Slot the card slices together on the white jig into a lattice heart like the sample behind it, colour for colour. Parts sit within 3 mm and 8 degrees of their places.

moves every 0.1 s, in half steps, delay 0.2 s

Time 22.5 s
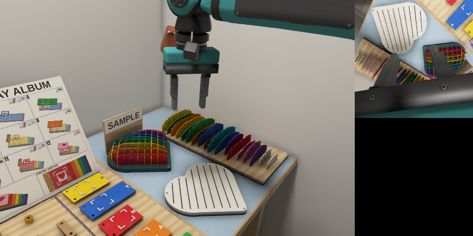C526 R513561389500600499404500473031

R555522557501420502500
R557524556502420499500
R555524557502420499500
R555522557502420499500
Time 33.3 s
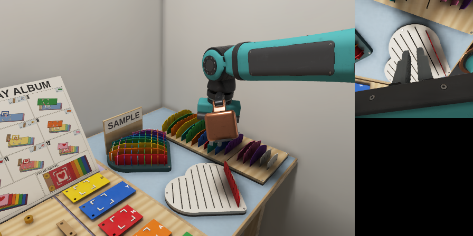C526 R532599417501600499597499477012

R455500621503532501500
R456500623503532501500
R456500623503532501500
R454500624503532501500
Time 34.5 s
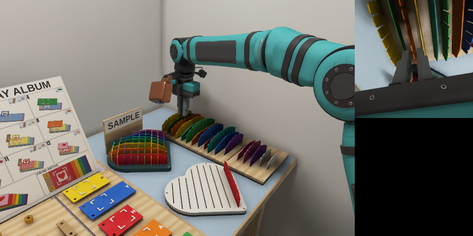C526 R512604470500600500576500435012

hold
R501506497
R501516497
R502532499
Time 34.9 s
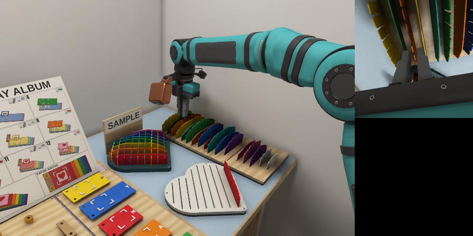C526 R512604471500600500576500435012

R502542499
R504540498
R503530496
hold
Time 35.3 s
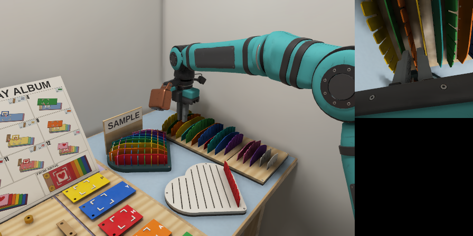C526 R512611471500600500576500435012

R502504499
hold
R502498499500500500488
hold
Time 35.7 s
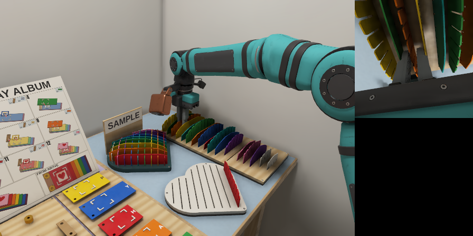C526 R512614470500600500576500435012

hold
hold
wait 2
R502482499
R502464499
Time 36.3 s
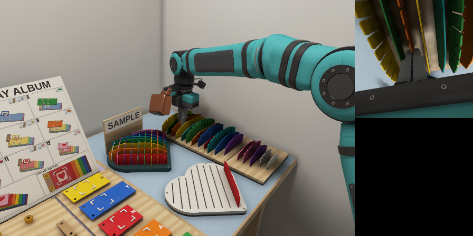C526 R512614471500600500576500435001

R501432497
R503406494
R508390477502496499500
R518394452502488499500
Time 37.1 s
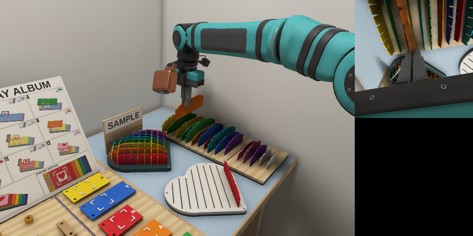C526 R516591458500600502583501444001

R546498369502466499500
R545498370502466499500
R545498370502466499500
R545498370502466499500
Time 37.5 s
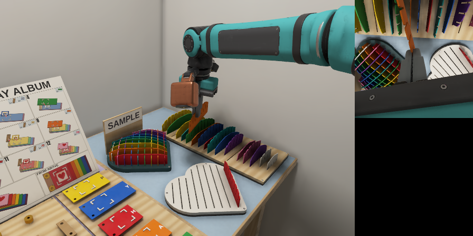C526 R523591436500600504593501463001

R546498368502466499500
R546498369502466499500
R544498368502466499500
R543502371502466499500
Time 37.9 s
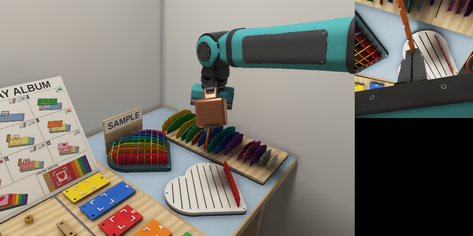C526 R531591413500600506599501484001

R541520381501468497500
R537542399501472497500
R524570433
R512584467500492500500
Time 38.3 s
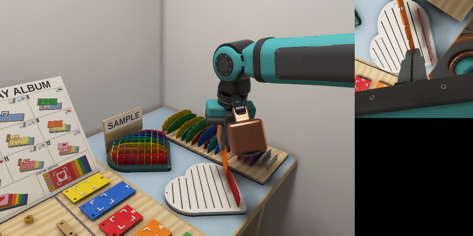C526 R538594391500600507600500504001

R503578489
R501556497
R501528497
hold
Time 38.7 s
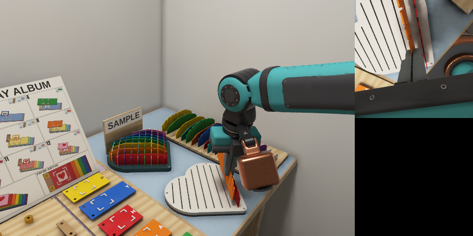C526 R540608387500600507600500507001

hold
hold
R500502500
R499506498
R497508499
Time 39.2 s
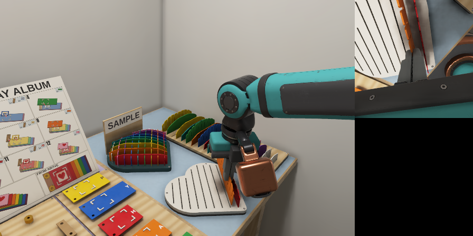C526 R540610387500600507600500507001

R496504497
R499502498
R504502498
R502502499
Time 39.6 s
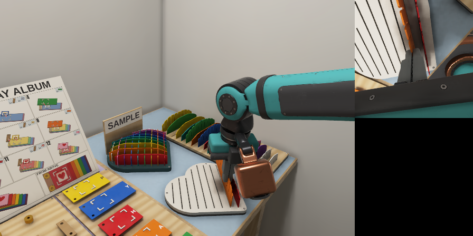C526 R539611387500600507600500507001

R499504498501502502500
R499508498498500501500
R501512497496500502500
R501516497491500500500
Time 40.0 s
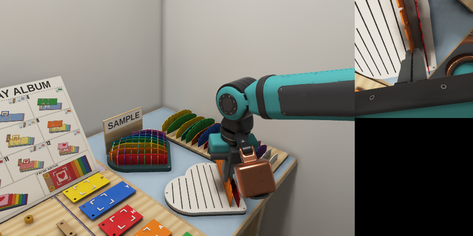C526 R539611387499600506600500507001

R502512499489500501500
R501504502491500500500
hold
hold
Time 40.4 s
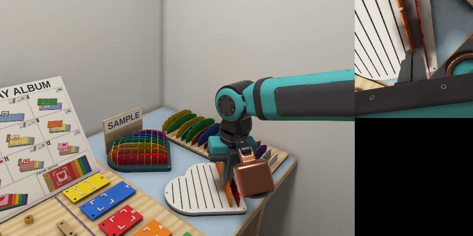C526 R539614387499600500600501507001

hold
R501498497500500500511
hold
hold
hold
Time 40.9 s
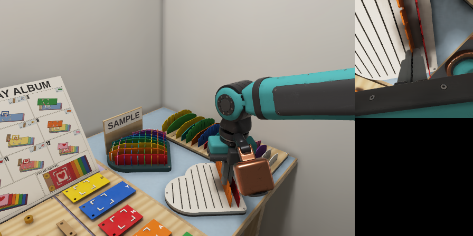C526 R539614387499600500600501507011

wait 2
R501484497
R501468497
R500434500500502500500
R496414509500504500500
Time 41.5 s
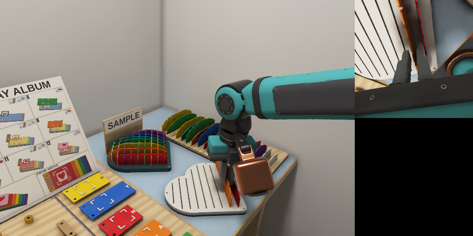C526 R539612387499600500600501507012

R481424546500514500500
R466454586500522500500
R453484617499528498500
R450496628500530500500
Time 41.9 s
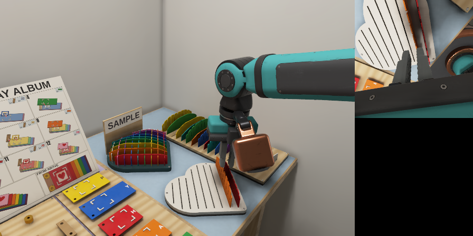C526 R536599394499600500600501500012

R449498626502532499500
R452500627503532501500
R452500627502532499500
R452500627502532499500
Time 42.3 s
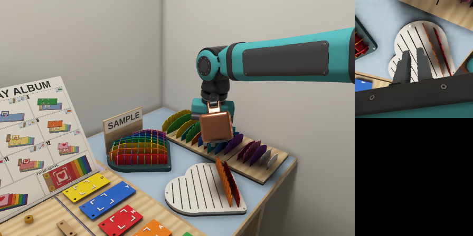C526 R527599417500600500598500481012

R450500628502530499500
R452500627503530501500
R451500625501530502500
R451500625501532502500
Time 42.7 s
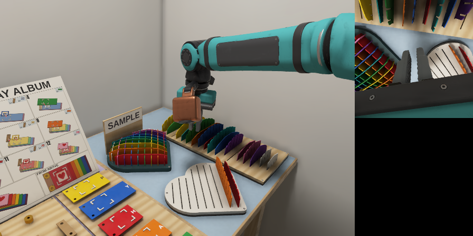C526 R518600440501600500593499462012

R451500625503532501500
R452500627503530501500
R456504618503528501500
R458510606502526499500
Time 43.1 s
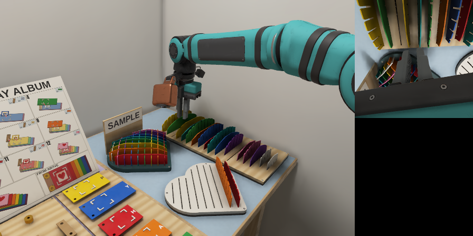C526 R509600463500600500583500445012

R472518571502518499500
R485522540503510501500
R497516511
hold
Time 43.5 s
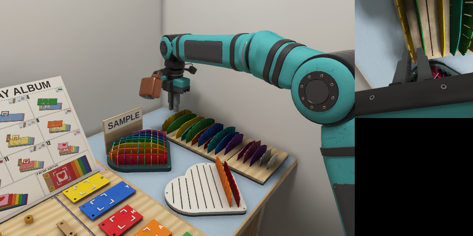C526 R503603478501600500576499435012

hold
R502498499500500500500
hold
R502500499
R504504498
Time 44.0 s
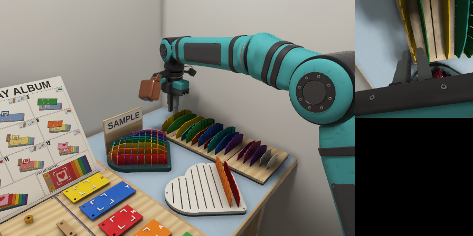C526 R503604478500600501576500434012

R504512498
R504522498
R504532498
R504530498
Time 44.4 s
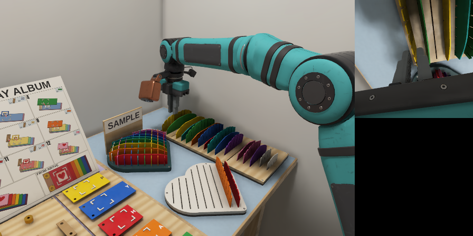C526 R503606478500600500575500434012

R504524498
hold
hold
hold
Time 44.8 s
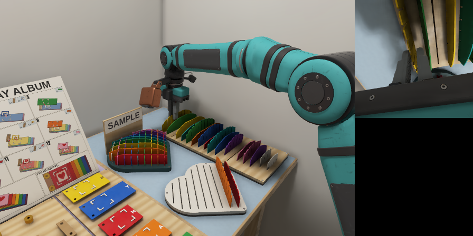C526 R503612478500600500576500434012

R501496497500500500488
hold
hold
hold
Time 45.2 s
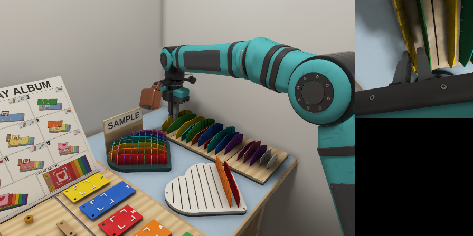C526 R503612478500600500576500434001

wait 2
R502484499
R502468499
R502434499
R503410494
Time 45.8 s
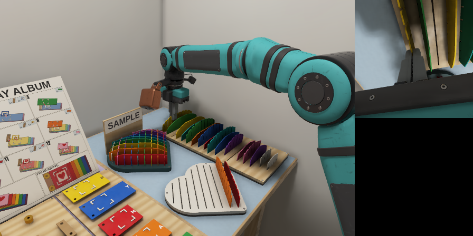C526 R503611478500600500575500434001

R508390480500496500500
R516394458500490500500
R528424424502480499500
R538460396502474499500
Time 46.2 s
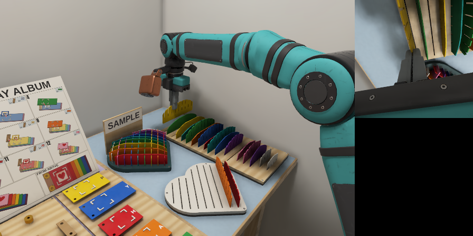C526 R504596477500600500576500435001

R544488377502470499500
R546496372502470499500
R546498372502470499500
R546498372502470499500
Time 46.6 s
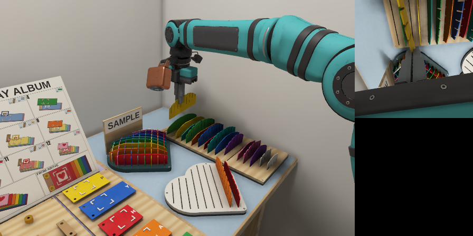C526 R510589459501600502586500448001

R546498372502470499500
R546498372502470499500
R546498372502470499500
R546498372502468499500
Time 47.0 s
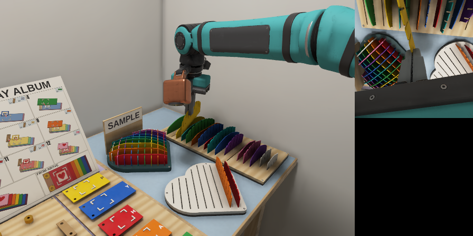C526 R518589436501600504594501465001

R544496373502468499500
R547496374502468499500
R546498372502470499500
R545502375502470499500
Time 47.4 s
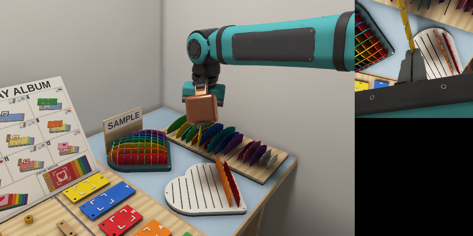C526 R525589414500600506599501485001

R540522386502474499500
R534544405502478499500
R522572439499486498500
R513584468
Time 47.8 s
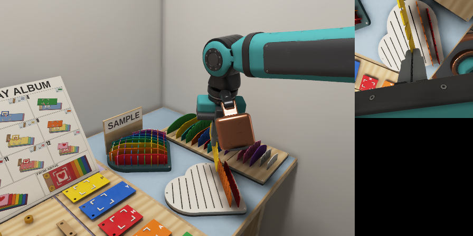C526 R533592392500600508600500502001

R504576491
R501554497
R501524497
hold
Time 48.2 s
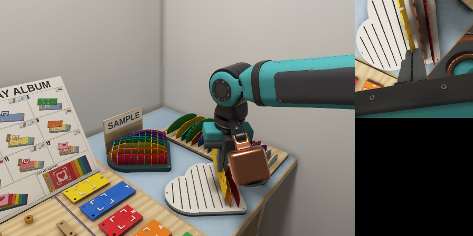C526 R535606387500600507600499507001

hold
hold
R500504500501500502500
R497508499
R497508499
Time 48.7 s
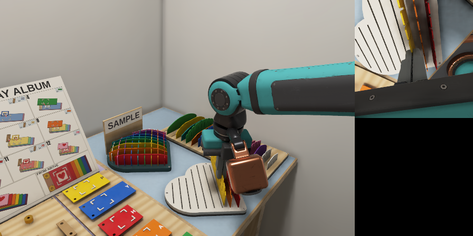C526 R535608387500600507600500507001

R496504497501500502500
R499502498
R504502498
R502504499
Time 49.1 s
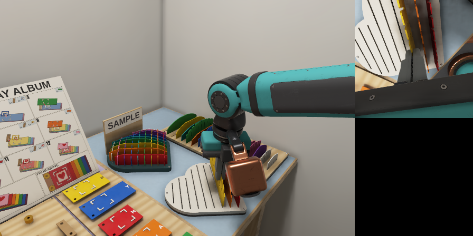C526 R534609387499600507600500507001

R499506498
R499508498500500500500
R501512497497500499500
R502516499493500499500
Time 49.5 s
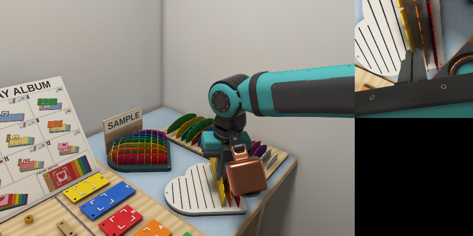C526 R534609387499600507600501507001

R500520500488500499500
hold
hold
hold
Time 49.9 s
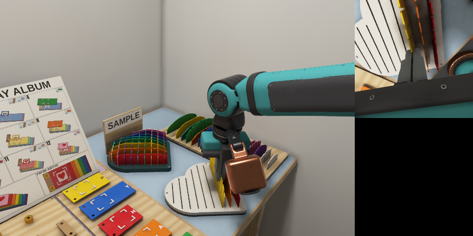C526 R534610387499600501600501507001

R501504497
R501498497504502500500
R503496496510502502500
R503494496513502502500
R504494495514500504500
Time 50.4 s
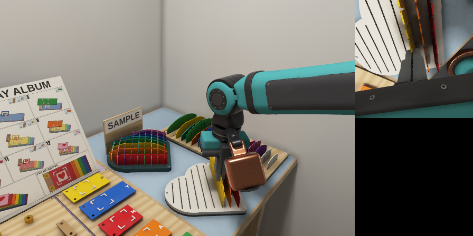C526 R534610387500600502600500507001

R503496496513500502500
hold
R504496498
hold
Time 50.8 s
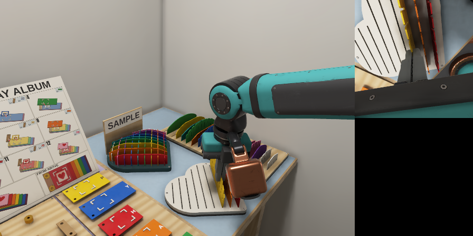C526 R534610387498600510600502506001

hold
R502494499
R500494500501498497500
R497494499
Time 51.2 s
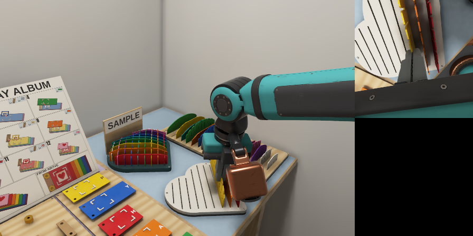C526 R534610387498599510600502506001

R496498497
R501498497
R504500498
hold
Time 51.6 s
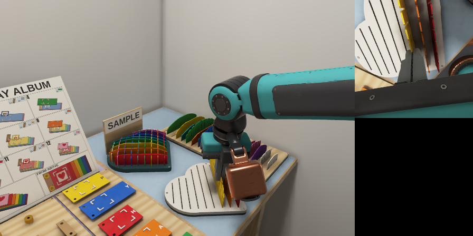C526 R534610387499599511600501507001

R499502498
R499504498499500498500
R501508497496500497500
R502508499492500497500
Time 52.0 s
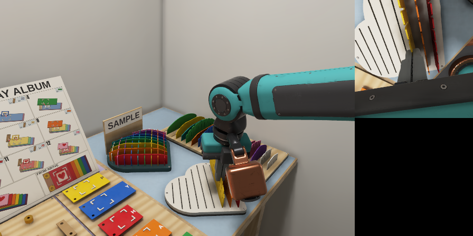C526 R534610387499599510600501507001

R503510501488500499500
R501506502489500501500
hold
hold
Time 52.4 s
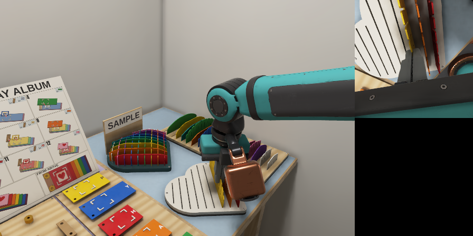C526 R534612387500600505600500507001

hold
R502500499502500499511
hold
hold
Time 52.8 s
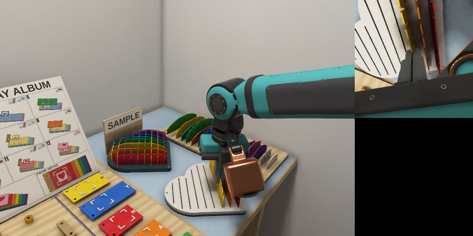C526 R534612387500600504600500507011

hold
hold
hold
R503484496
R501466497
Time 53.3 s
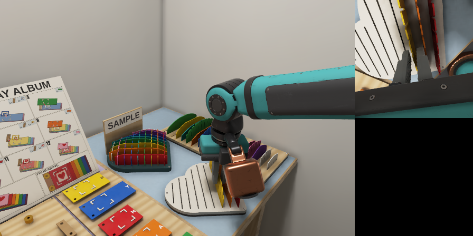C526 R534612387500600504600500507012

R501436502500504500500
R498420517498508501500
R494434557498520501500
R489462596498530501500
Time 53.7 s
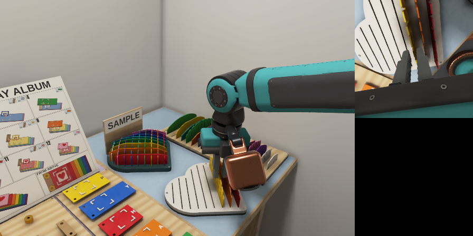C526 R534603388500600504600500505012

R485490626500538500500
R484500633500542500500
R484502633500542500500
R484500633500542500500
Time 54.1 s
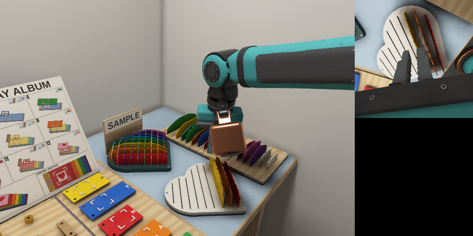C526 R531599407500600503599500484012

R485500635500540500500
R485500635500540500500
R484502633500540500500
R485502630500540500500
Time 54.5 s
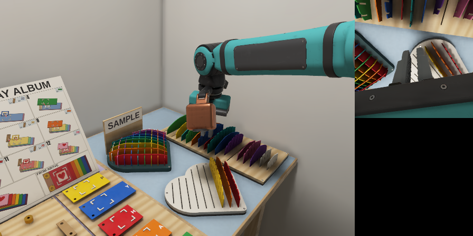C526 R528599431501600501592500460012

R486506623501538502500
R488510610501534502500
R492518574501524502500
R495524539500514500500
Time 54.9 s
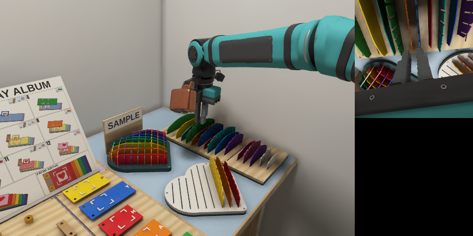C526 R525601454501600500579500439012

R499518512
hold
R502500499
hold
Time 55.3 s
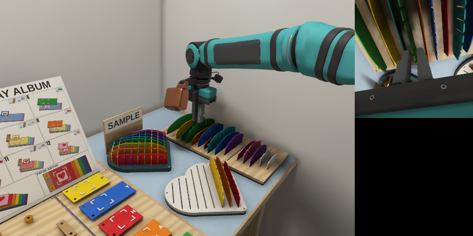C526 R525604459501600500575499434012

hold
R501512497
R501526497
R501536497
R504534498
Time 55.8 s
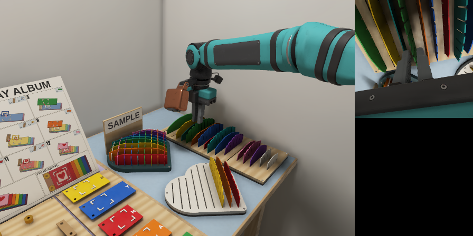C526 R525607459501600500575500434012

R504520498
R504508498
hold
hold
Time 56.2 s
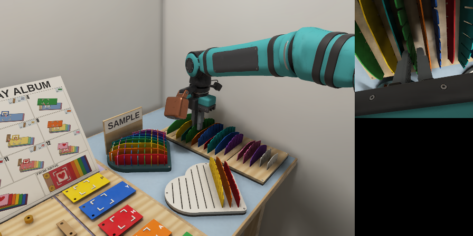C526 R525612459501600500575500434012

R501498497501500502488
hold
hold
R502496499
hold
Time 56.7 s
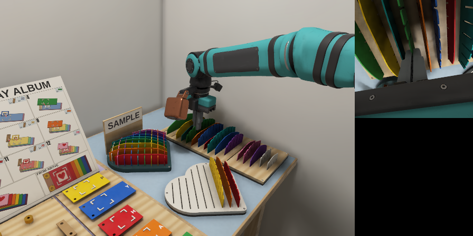C526 R525612459500600501575500434001

hold
R502484499
R502466499
R501434497
R503410494500498500500
R502392478502494499500
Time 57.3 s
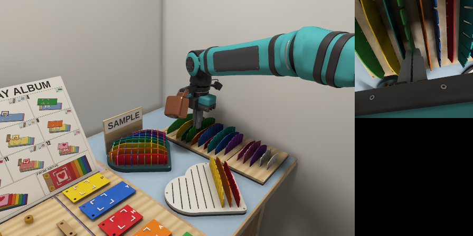C526 R525608459500600500575500434001

R506394456502486499500
R507424419502476499500
R510460391504466498500
R511490370504460498500
